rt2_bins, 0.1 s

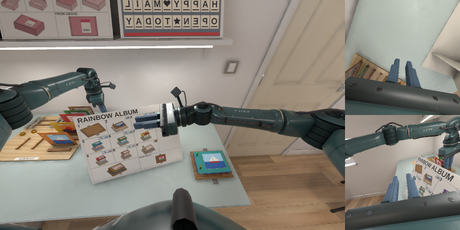R 382 133 304, -16 98 -10, 99 16 0, 20. L 602 421 165, 2 2 -100, -88 -47 -3, 16. Base. Head 4 39. Camera 115 5 558, 78 5 -63, 7 -100 0

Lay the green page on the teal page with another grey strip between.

0 128 128 128 128 128 128 210 128 128 128 128 128 128 218 126 135 127 128 128
